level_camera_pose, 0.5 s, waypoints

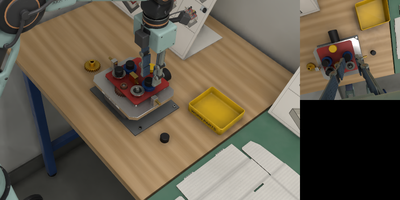R 51 797 788, 1 100 0, 65 0 -76, 34. Base. Camera 939, 4 75 66, 100 -6 0
R513699447501600500565500424034 B500500500

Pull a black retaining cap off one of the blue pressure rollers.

R512705449500600501565501424014
